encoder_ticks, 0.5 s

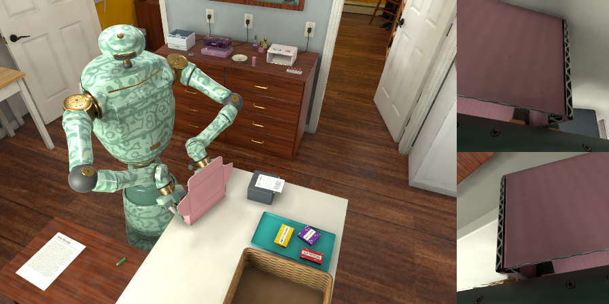R joints 84 33 -117 112 46 -80 126, 491 -138 26, 60 1 -80, -3 100 0, 9. L joints 74 24 -104 107 51 -94 129, 489 72 28, 62 2 -79, -3 100 0, 10. Torso joints 328. Base. Camera 1188 -603 1088, -52 55 -66, 73 68 -1
3000,2429,721,3325,2576,1140,3480,9,2886,2321,859,3264,2625,974,3516,10,328,0,0,2048

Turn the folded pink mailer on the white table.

3016,2443,729,3353,2591,1120,3481,8,2889,2321,870,3279,2635,951,3523,8,327,0,0,2048
